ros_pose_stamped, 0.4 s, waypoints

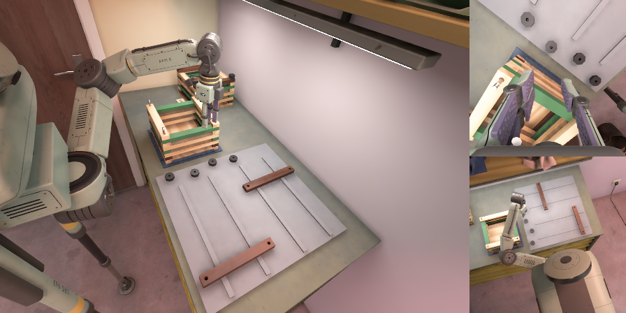R 637 149 218, -1 0 -100, -80 -60 0, 38. Base. Camera 357 -448 674, 41 59 -69, 87 -49 10
pose: {position: {x: 0.6375, y: 0.1487, z: 0.2179}, orientation: {x: 0.895, y: -0.446, z: -0.004, w: 0.000}}
gripper: {position: 0.0378}
base: {forward: 0.0000, left: 0.0000, turn_left: 0.000}

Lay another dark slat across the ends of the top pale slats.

pose: {position: {x: 0.7285, y: 0.0500, z: 0.1611}, orientation: {x: 0.971, y: -0.239, z: 0.000, w: -0.001}}
base: {forward: -0.0001, left: -0.0001, turn_left: 0.000}
